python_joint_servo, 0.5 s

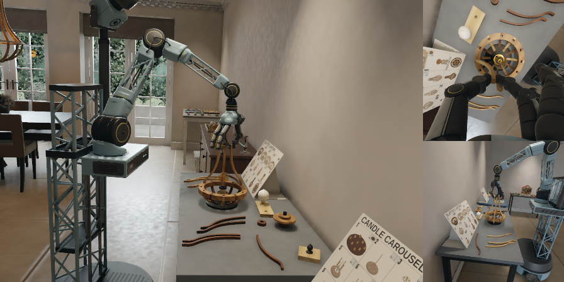R joints -70 30 -59 109 25 55 145, 612 226 322, 5 -8 -100, -81 -58 1, 3, tips 0 -15 175, 30 95 176, 0 12 178, -30 95 176. Torso joints 492. Base. Camera 655 -1475 674, -8 98 -20, 99 10 5
arm.servo_j([-1.219, 0.529, -1.021, 1.905, 0.437, 0.959, 2.533])
arm.gripper.move(0.003)
arm.move_thumb(0.000, -0.015, 0.175)
arm.move_index(0.030, 0.095, 0.176)
arm.move_middle(0.000, 0.012, 0.178)
arm.move_ring(-0.030, 0.095, 0.176)
torso.move(0.492)
base.move(0.000, 0.000, 0.000)

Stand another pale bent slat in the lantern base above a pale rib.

arm.servo_j([-1.207, 0.542, -1.007, 1.916, 0.452, 0.937, 2.522])
arm.gripper.move(0.000)
arm.move_thumb(0.000, -0.004, 0.170)
arm.move_middle(0.000, -0.006, 0.170)
